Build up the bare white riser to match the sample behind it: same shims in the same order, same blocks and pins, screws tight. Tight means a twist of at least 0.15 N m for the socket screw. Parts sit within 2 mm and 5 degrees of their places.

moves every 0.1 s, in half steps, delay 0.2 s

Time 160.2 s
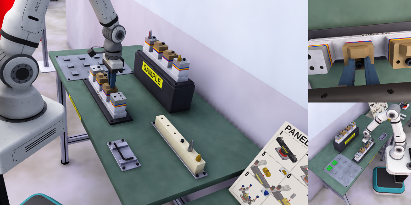C532 R475655515501600500454500589016e435520481

R519500516
R501500520
R481500507
R472500493
R481498484
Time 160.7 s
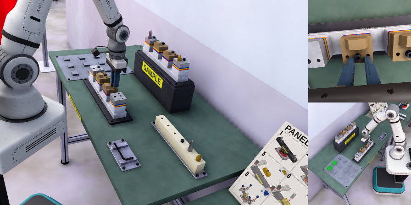C532 R478655518500600500454500589019e437521483

R499498483
R519500493
R528500507
R519500516
R500500518
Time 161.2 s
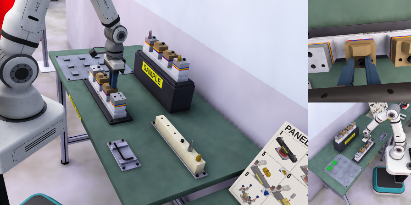C532 R477655515500600500454500589018e436520481

R479500508
R471500494
R474500497
R486498502
hold
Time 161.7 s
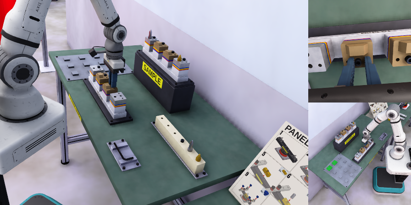C532 R475655516501600500454501589019e435520482

hold
R502498495
R509498487
R519500493
R528500507
